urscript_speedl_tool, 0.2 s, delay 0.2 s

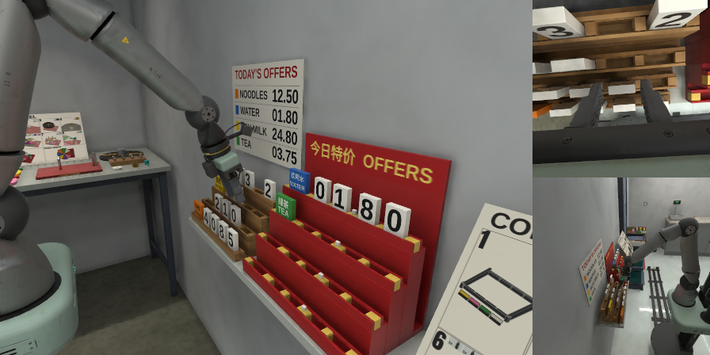R -80 273 768, 29 94 18, 53 0 -85, 43. Base. Camera 408, 0 28 96, 100 0 0

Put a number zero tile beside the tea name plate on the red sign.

speedl(in_tool([-0.020, 0.001, 0.053, 0.00, 0.00, 0.00]), a=5)
rq_move(155)
set_base([0.000, 0.000, 0.00])
